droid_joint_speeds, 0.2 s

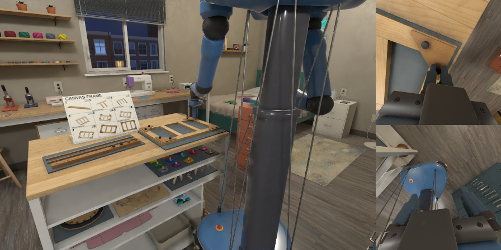R joints -4 -32 138 0 -107 4, 234 -206 115, 0 0 -100, 0 -100 0, 94. L joints 1 32 56 0 -88 40, 620 221 54, 0 0 -100, 65 -76 0, 13. Torso joints 747. Base. Camera -859 448 472, 94 -11 -31, -12 -99 -1

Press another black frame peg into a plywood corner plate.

[0.00, 0.00, 0.00, 0.00, 0.00, 0.00, 0.01, 0.00, 0.01, -0.05, 0.00, 0.04, 0.00, 1.00, 0.000, 0.000, 0.000, 0.00]
